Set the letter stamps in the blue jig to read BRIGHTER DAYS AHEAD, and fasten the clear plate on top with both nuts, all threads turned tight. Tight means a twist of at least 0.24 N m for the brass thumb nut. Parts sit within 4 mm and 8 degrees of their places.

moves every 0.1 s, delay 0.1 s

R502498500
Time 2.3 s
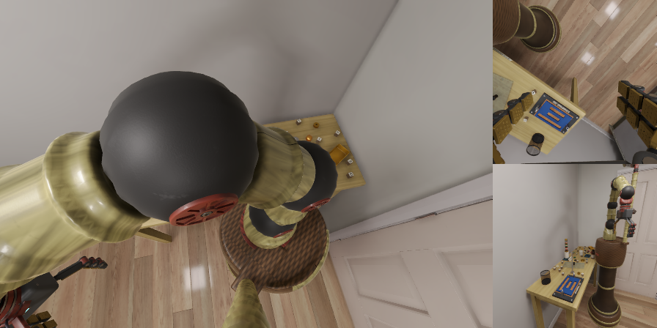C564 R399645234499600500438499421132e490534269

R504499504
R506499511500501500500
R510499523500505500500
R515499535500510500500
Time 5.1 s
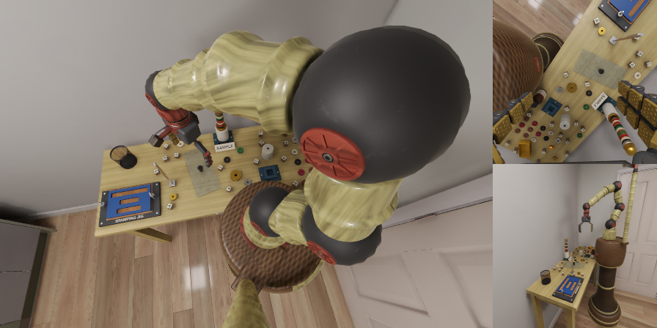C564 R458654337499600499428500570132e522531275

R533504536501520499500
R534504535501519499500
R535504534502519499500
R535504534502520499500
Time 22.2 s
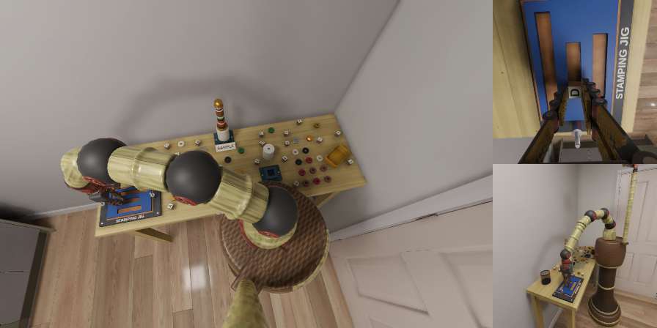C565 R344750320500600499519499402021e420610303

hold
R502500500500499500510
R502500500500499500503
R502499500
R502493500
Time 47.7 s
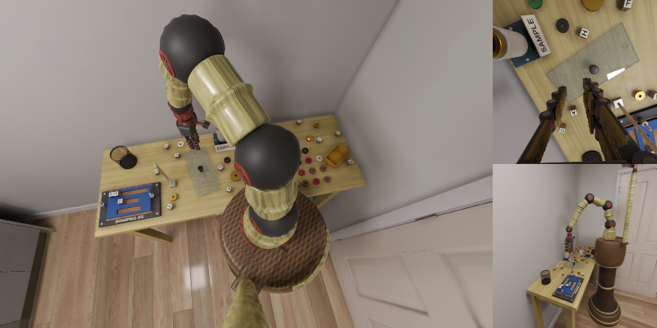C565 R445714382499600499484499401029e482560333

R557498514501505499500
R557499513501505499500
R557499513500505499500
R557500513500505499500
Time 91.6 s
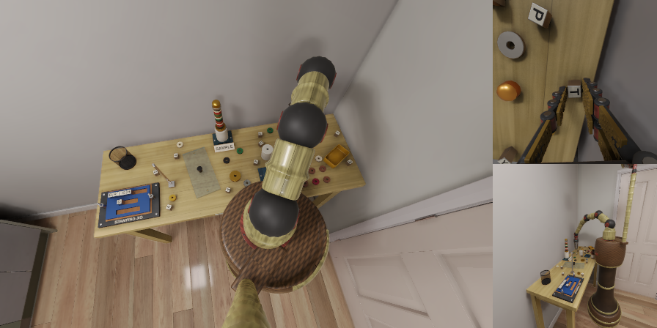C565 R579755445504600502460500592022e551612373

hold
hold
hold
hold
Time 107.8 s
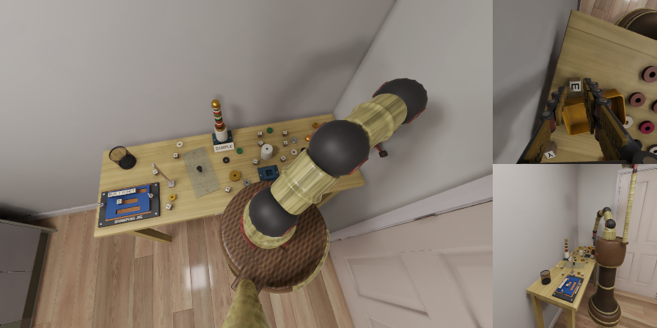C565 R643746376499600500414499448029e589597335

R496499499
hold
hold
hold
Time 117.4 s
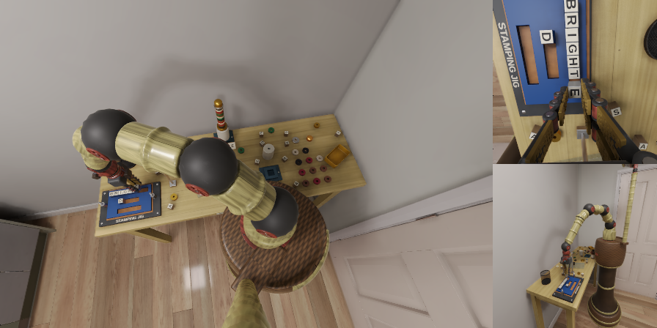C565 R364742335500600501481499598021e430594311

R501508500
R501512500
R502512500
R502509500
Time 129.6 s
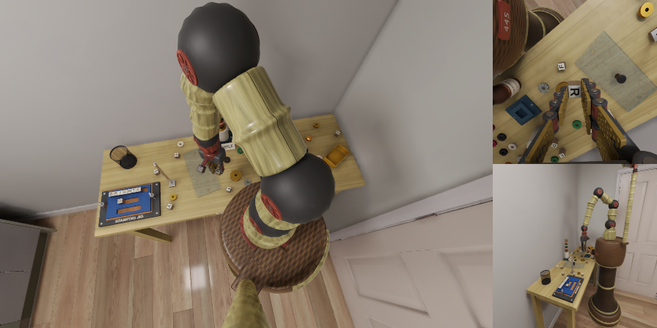C565 R462712342501600501411500545021e487547311

R446496478499521502500
R446496478499520501500
R445497480499520501500
R445499482499521501500
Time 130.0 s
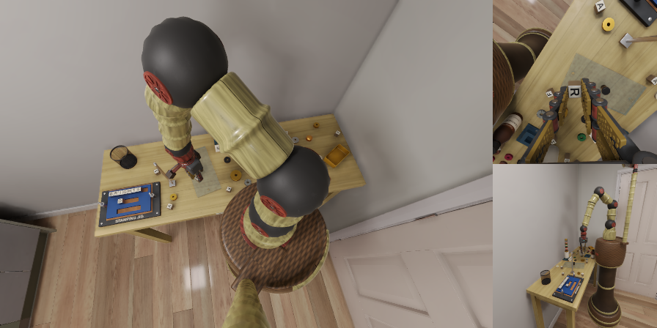C565 R440711334501600501427500569021e476549306

R444501484500521501500
R444503487500520501500
R444504490500520501500
R443506494500520502500
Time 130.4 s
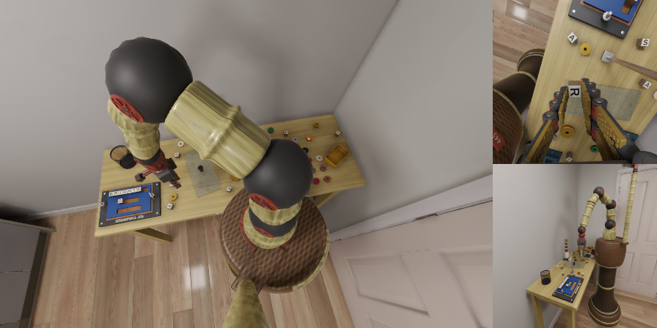C565 R417712328501600501450499586021e464554304

R444509498500520502500
R444512502500519501500
R445515506500516501500
R447517512500510501500
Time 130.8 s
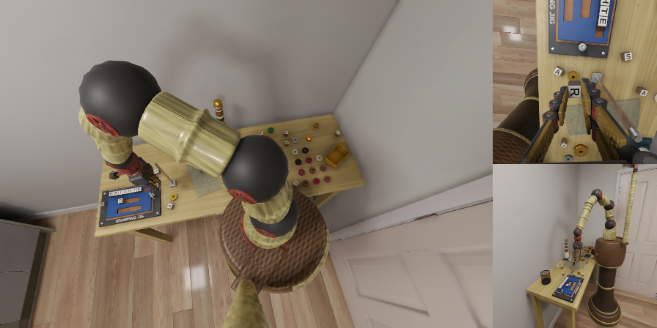C565 R394716327501600501475499597021e450565305

R450520516500505502500
R456527517
R465534516
R478538511
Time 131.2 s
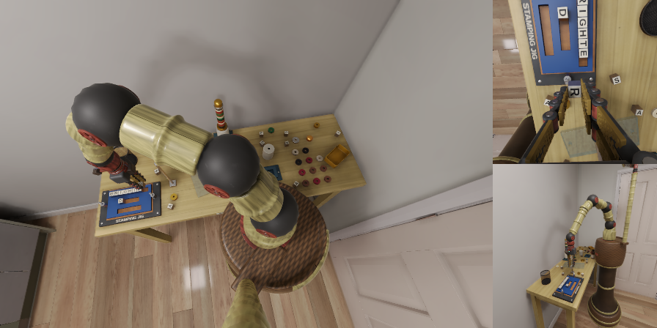C565 R374726333501600500482500598021e437580309

R489536506
R497527502
R501516501
R502506500
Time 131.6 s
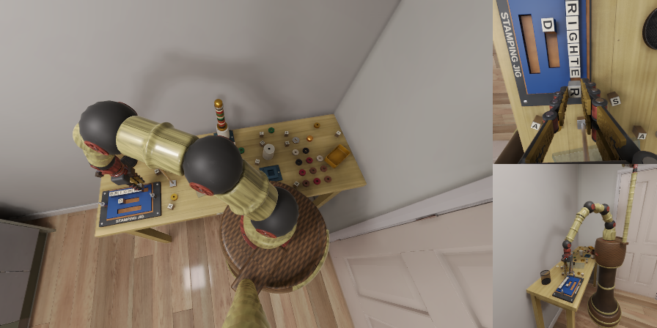C565 R369740335500600501482499598021e433590311

hold
hold
hold
hold
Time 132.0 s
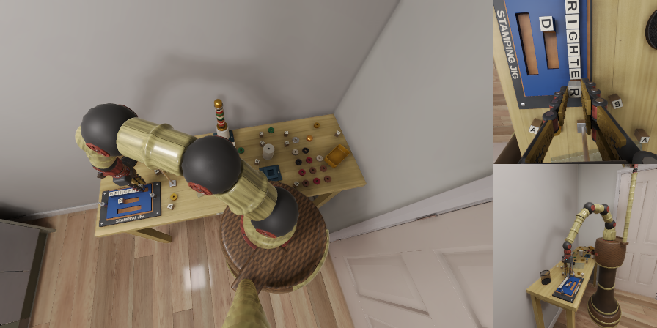C565 R369741336500600501481499598021e432591312

R502498501
R503497501
R503497501
hold
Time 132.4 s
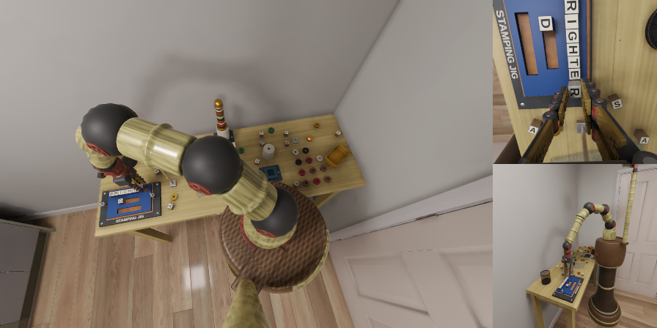C565 R369741336500600501481499598021e433590312

hold
hold
R501505500
R501511500
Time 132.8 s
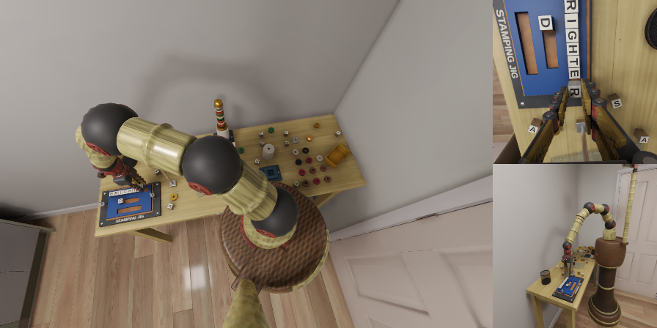C565 R369742336500600501481499598021e432591312

R502514500
R501510501
R502508500
R502506500
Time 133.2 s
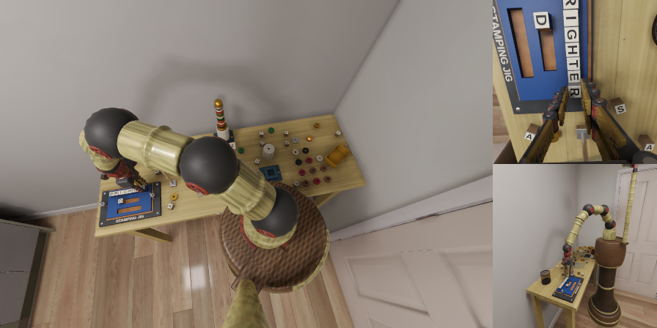C565 R369747336500600501481499598021e431595312

R502506500
R502505500
R502504500
hold
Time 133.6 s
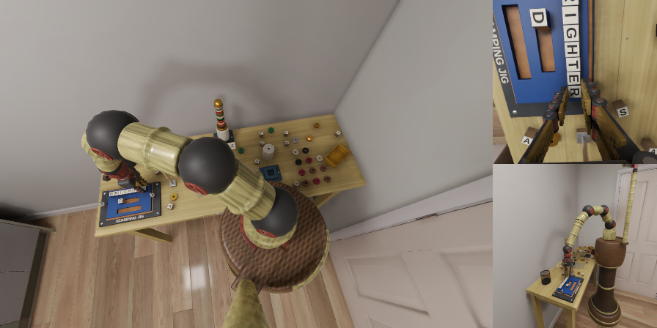C565 R369750336500600501481499598021e430597313

hold
hold
R502499500500500500510
R501499500500500500507
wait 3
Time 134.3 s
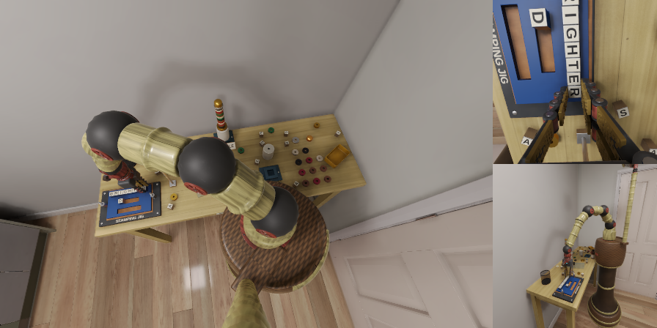C565 R369750336500600501481499598021e430598313

R502498500
R502493500
R502487500
R501475500
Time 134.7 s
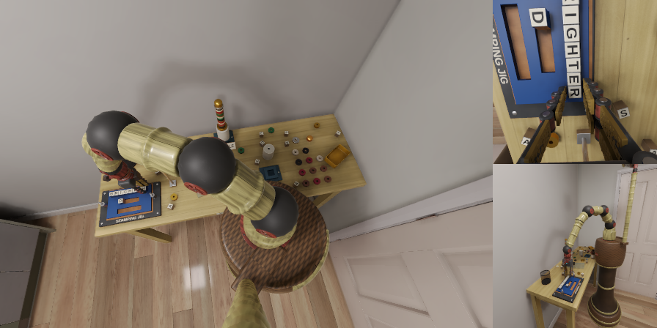C565 R369749336500600501481499598029e431596312

R503462500
R503450500
R505443501
R508440501500498499500
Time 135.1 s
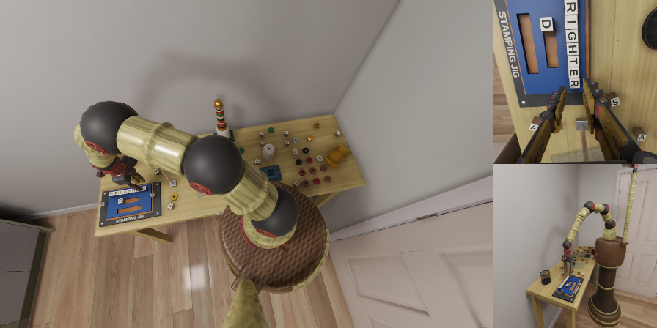C565 R370736336500600501481499598029e435587311

R511440502499496499500
R515441502499495499500
R520443503499495499500
R527446503500495499500
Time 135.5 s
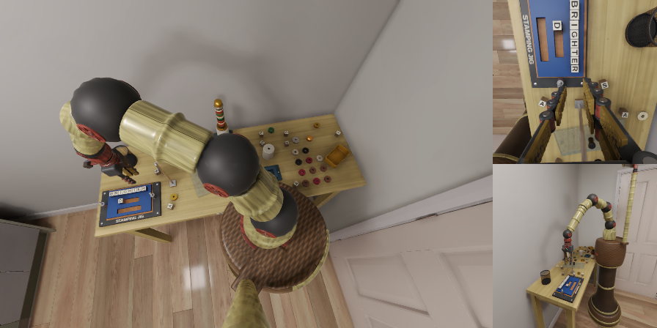C565 R374710336499600501476499597029e447566308

R534450503500494499500
R543458504500494499500
R550468505499494499500
R556479506499494499500
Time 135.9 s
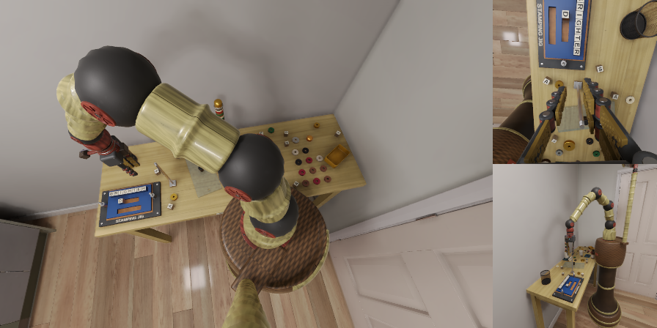C565 R388691338499600501469499595029e463551305

R559489506500494499500
R560496506500494499500
R560499507500494499500
R560501508499494499500
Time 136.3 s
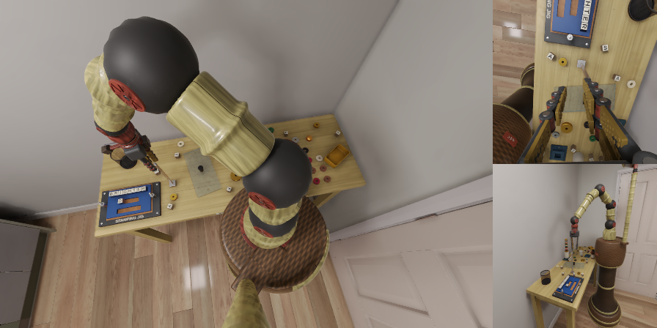C565 R408688340499600501461499592029e474545303

R560503508500494499500
R560505509500494499500
R560506509500494499500
R560508509500494499500
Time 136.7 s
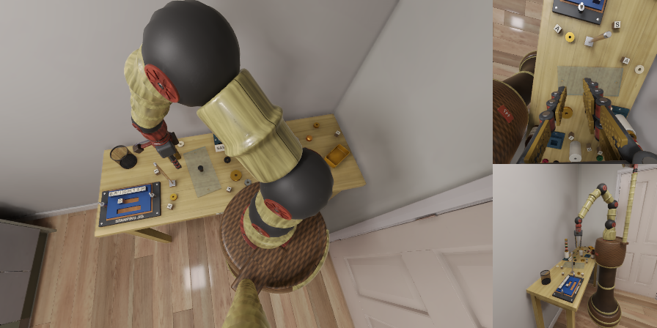C565 R434689344499600501453499588029e490540302

R560510510500494499500
R559511511500494499500
R558512511500494499500
R558513511500494499500
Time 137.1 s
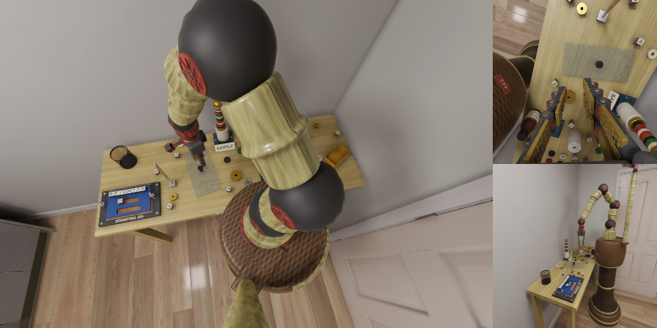C565 R457694348499600500445499584029e498539303

R557514511501494499500
R557516511501494499500
R557516511500494499500
R557517511500495499500
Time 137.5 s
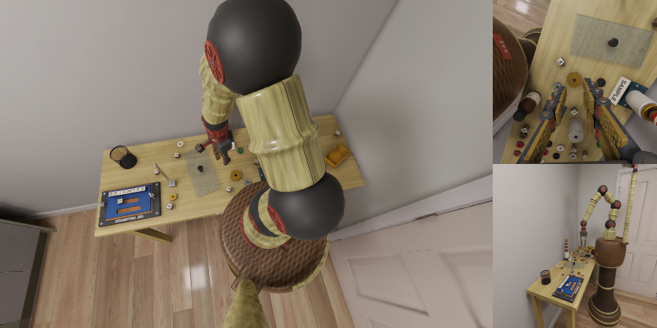C565 R477699352498600500439499579029e503540306

R556518510501494499500
R556519507501494498500
R557519504501494498500
R557519501501494499500
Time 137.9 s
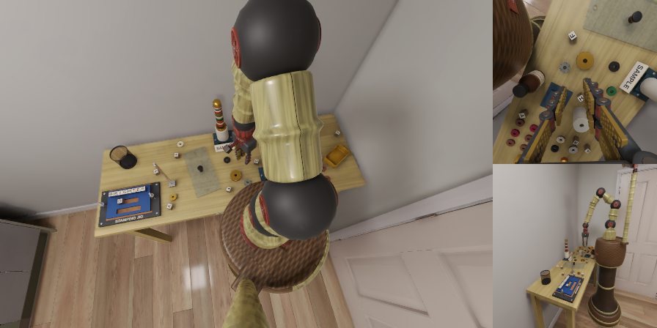C565 R502708356499600500432499573029e512545315

R556519498500494499500
R556520496500494499500
R556520494501494498500
R555520490501495498500
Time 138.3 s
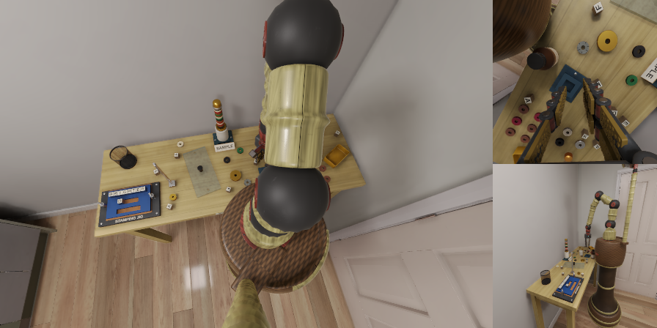C565 R525717356498600500426498567029e524550322

R554520488500495498500
R554521485500496499500
R554520484
R551524482
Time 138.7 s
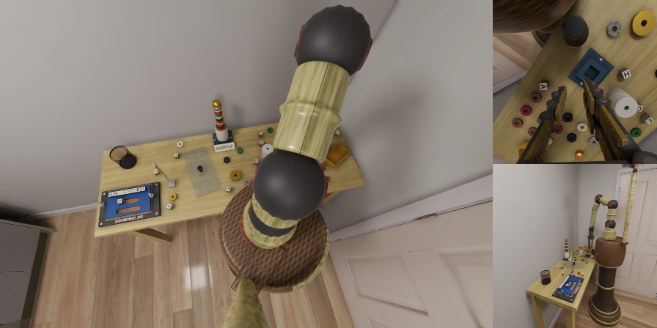C565 R547725351498600501422498563029e539557325

R545531482
R534536486
R520538491
R508533495
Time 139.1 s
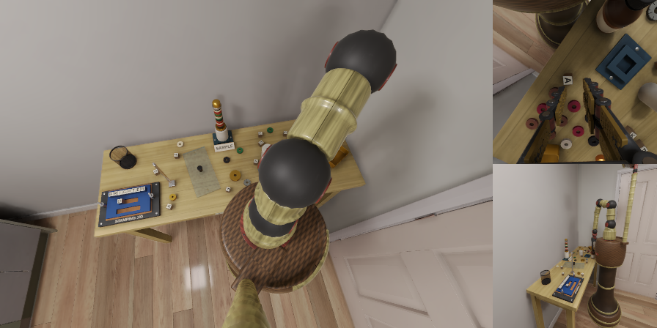C565 R562736347498600501422498563029e550566328

R502524497
R500512498
R499504498
hold
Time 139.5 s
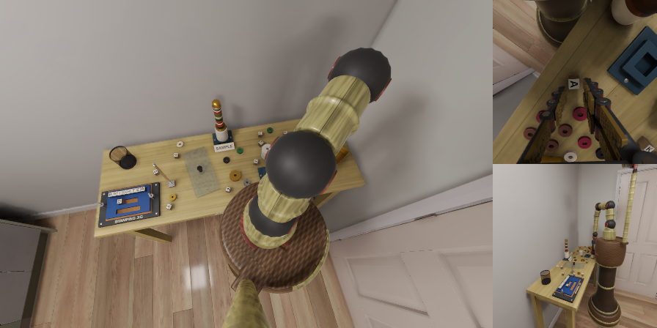C565 R564747345499600500422499563029e555575331

hold
hold
hold
hold
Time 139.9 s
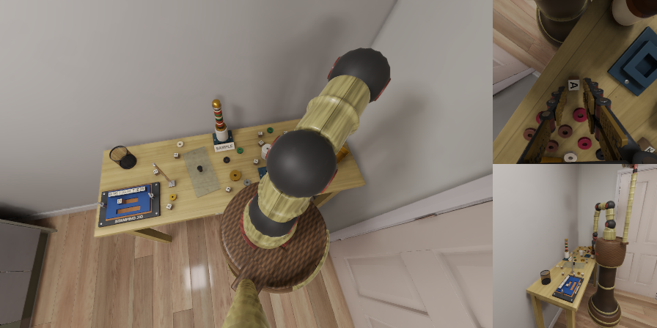C565 R564747345500600500422499563029e555575332

R500499498
R499499498
hold
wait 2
R500505498
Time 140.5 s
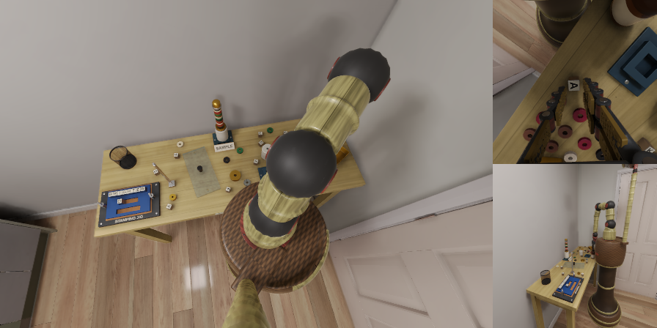C565 R564747345500600501422499563029e555575331

R501511498
R500514498
R501513499
R500511498
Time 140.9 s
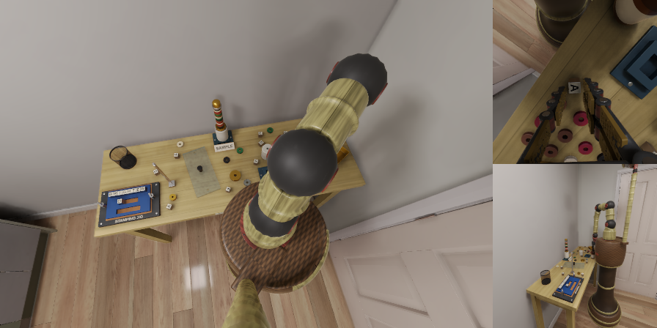C565 R564752345499600500422499563029e556581332

R500507498
R500503499
hold
hold
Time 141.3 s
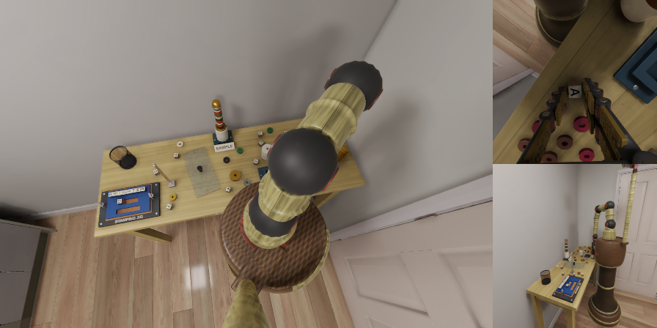C565 R564755345500600500422499563029e556583332

R500498499500500500485
hold
hold
hold
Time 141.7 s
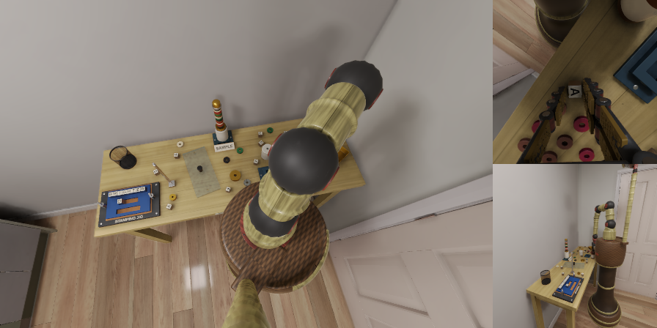C565 R564755345500600500422499563029e556583333

hold
hold
hold
hold
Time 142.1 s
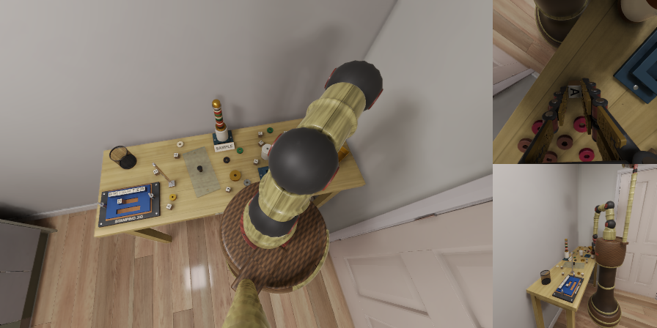C565 R564755345500600500422499563022e556583333

hold
hold
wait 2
R500492499
R499483499
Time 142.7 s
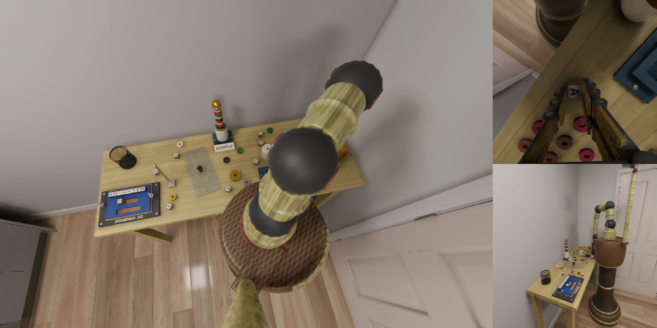C565 R564755345500600500422499563021e556582333

R493469502
R484461505
R470464511
R457473515
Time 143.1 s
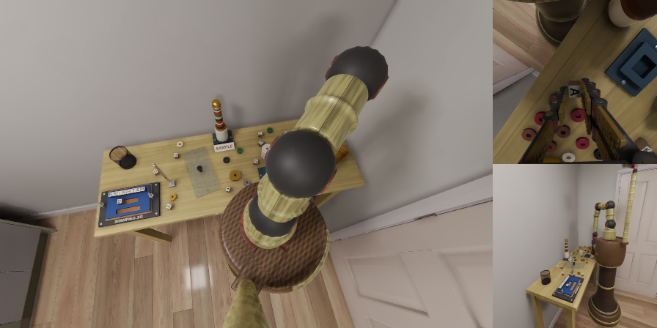C565 R560743346500600501422499563021e549569333

R449480516
R447483516
R447483513500502501500
R447483510500504501500
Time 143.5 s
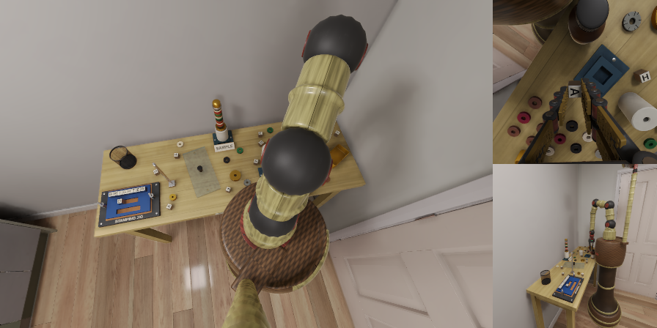C565 R540735353500600501422500563021e533562339

R446483507500506500500
R445483505500507500500e455486503
R445484503500507501500e454487495
R446483502500507500500
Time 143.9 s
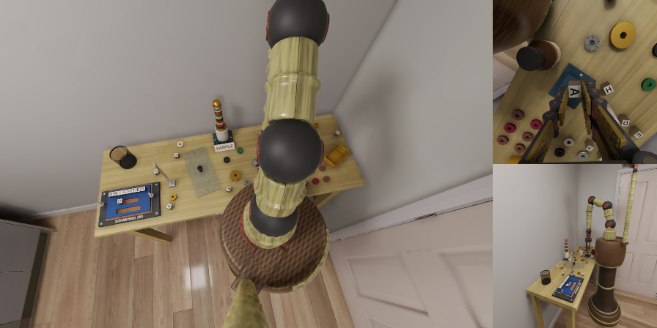C565 R517729356500600501428499569021e515556343

R445484496500507500500
R444486496500507500500
R444486494500507501500e456491479
R444486492499507501500e462492468
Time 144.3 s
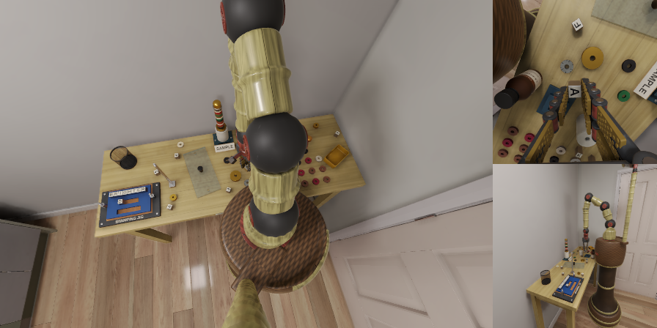C565 R495725355501600501435499576021e495552344

R445485489499506500500e466493464
R446485486500506500500e465494469
R446489483501507501500e465496475
R445491482500507501500e467498477
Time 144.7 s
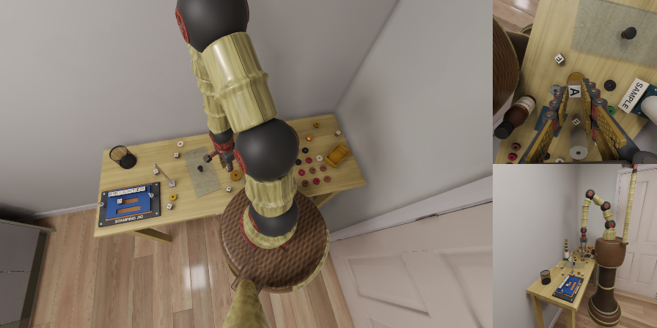C565 R473719350501600501442500581021e482547331

R445492482500507501500e469500476
R446492480499507501500e471500477
R448493478499507501500e472502478
R448493478499507501500e472503479
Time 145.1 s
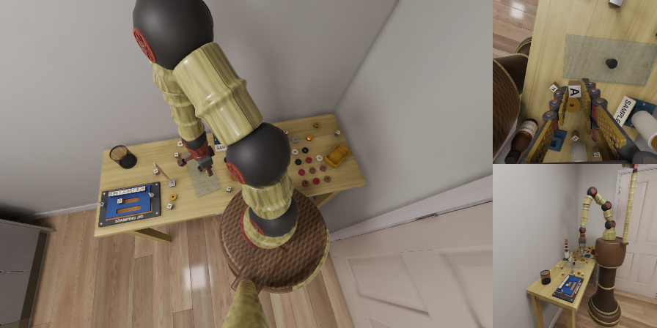C565 R451716343501600501450499587021e471546320

R447495478500507501500e472506481
R446496480500507501500e472508483
R446498481500507501500e472510484
R446499483499507501500
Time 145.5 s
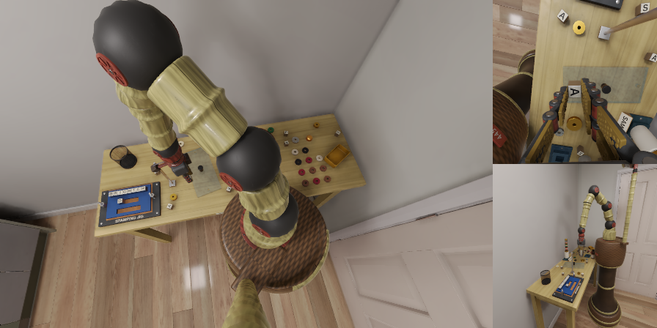C565 R429714335501600502459499591021e461548313

R446501484499507501500
R445502485499507501500
R445504486500507501500
R446505487500507501500
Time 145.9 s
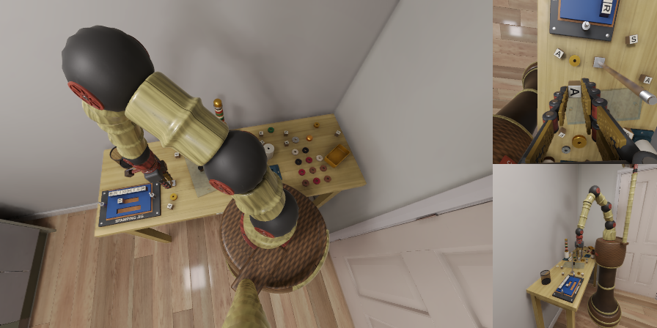C565 R407715328501600501468499595021e450554307

R446507488500507501500
R446509490500506501500
R447511491500506501500
R447513493500505502500
